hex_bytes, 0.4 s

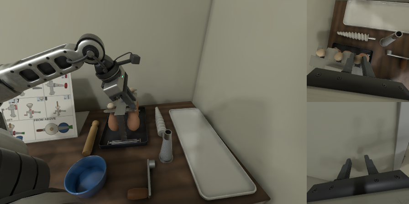R 279 -100 -97, 83 43 35, 27 25 -93, 40. L -77 237 379, 37 90 23, 10 21 -97, 24. Base. Head 36 32. Camera 412, 0 53 85, 100 0 0

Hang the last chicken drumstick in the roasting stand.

800800800800800800A377C47FC7F3800800800A92800800800800800
